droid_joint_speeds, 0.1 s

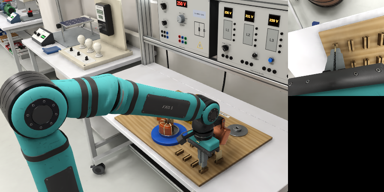R joints -9 -7 126 0 61 1, 529 76 55, 0 0 -100, -15 99 0, 2. Camera 30 -612 796, 35 81 -47, 90 -44 -9

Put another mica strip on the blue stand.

[0.00, -0.11, -0.20, 0.00, 0.31, 0.00, 1.00]
